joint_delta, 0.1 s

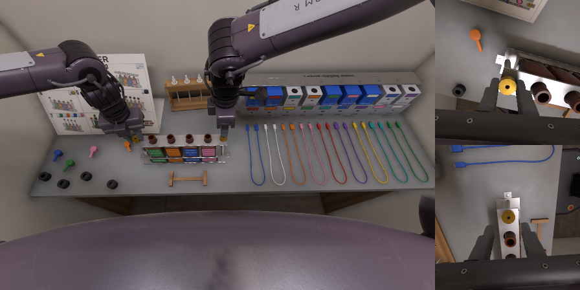R joints 121 8 -129 102 -51 23 -90, 451 -24 192, 0 0 -100, -100 -3 0, 40. L joints 103 55 -119 107 -70 2 152, 447 267 138, 0 0 -100, 19 -98 0, 25. Torso joints 804. Base. Camera 120 0 677, 48 -1 -88, -1 -100 0

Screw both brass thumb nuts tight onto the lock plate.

R491492486496516490292500 L498500499498502497498492 B500500500
